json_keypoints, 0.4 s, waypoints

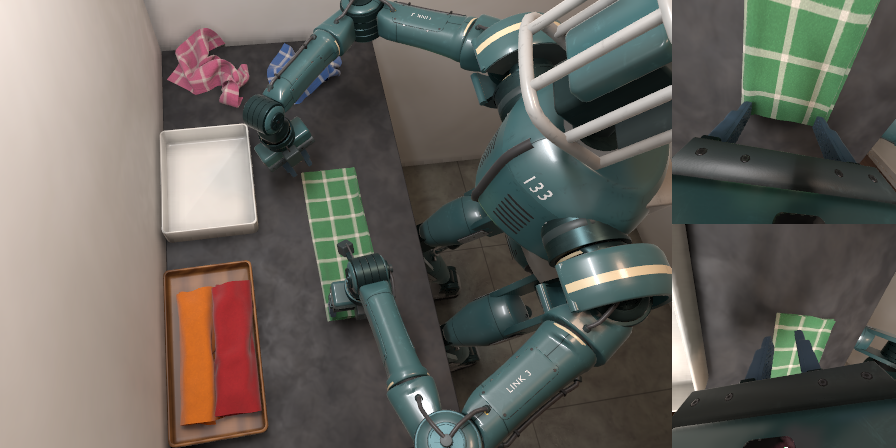R 441 -219 70, -32 -1 -95, -87 -40 29, 30. L 364 103 26, 0 1 -100, -100 0 0, 86. Camera 511 372 1063, -12 -40 -91, -99 15 6
{"right": {"points": [478.6, -217.5, 184.0, 462.5, -208.9, 62.7, 419.0, -229.1, 77.5]}, "left": {"points": [364.5, 102.5, 146.1, 311.0, 103.2, 26.2, 417.5, 103.5, 26.0]}}

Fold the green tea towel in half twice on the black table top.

{"right": {"points": [426.0, -210.5, 190.8, 428.6, -195.3, 68.8, 387.7, -228.8, 75.4]}, "left": {"points": [375.8, 96.8, 169.8, 322.1, 91.5, 50.8, 424.8, 104.2, 48.9]}}
